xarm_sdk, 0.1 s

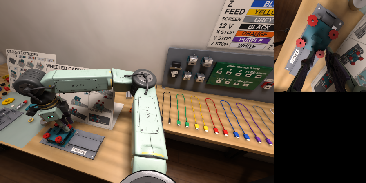R 425 409 76, 0 0 -100, 85 52 0, 29. Base. Camera 238 20 523, 73 18 -65, 24 -97 0
arm.set_servo_cartesian([425.3, 408.6, 75.7, 179.9, 0.2, 121.6])
arm.set_gripper_position(207)
base.move(0.0, 0.0, 0.0)

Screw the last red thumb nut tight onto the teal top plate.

arm.set_servo_cartesian([425.3, 408.6, 75.7, 180.3, -0.1, 149.6])
arm.set_gripper_position(129)
base.move(-0.2, 0.2, 0.0)
